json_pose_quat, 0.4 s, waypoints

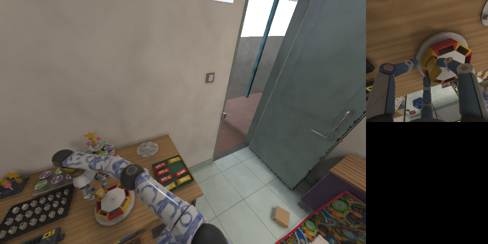R 560 335 96, -15 -16 -97, -71 -67 22, 44, tips 0 -30 147, 26 15 146, -26 15 146. Base. Camera 34 107 769, 72 -42 -56, -50 -87 1
{"arm": {"position": [0.560, 0.335, 0.096], "rotation": [0.106, 0.912, -0.394, -0.038], "gripper": 0.044, "thumb": [0.000, -0.030, 0.147], "index": [0.026, 0.015, 0.146], "middle": [-0.026, 0.015, 0.146]}, "base": [0.000, 0.000, 0.000]}

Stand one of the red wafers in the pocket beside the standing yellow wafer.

{"arm": {"position": [0.559, 0.357, 0.140], "rotation": [0.084, 0.870, -0.478, 0.085], "thumb": [0.000, -0.029, 0.147], "middle": [-0.027, 0.015, 0.146]}}
